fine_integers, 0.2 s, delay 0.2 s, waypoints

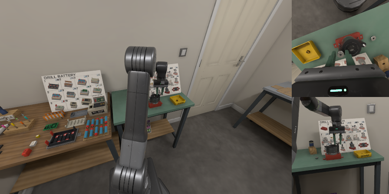R 538 -306 966, 0 0 -100, 19 98 0, 30. Base. Camera -84 -24 1427, 78 -21 -59, -26 -97 0
53778,-30626,96615,3051,31261,44,3012,0,0,0

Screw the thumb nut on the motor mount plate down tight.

53771,-30568,96713,-6663,30726,70,3013,-30,-2,1
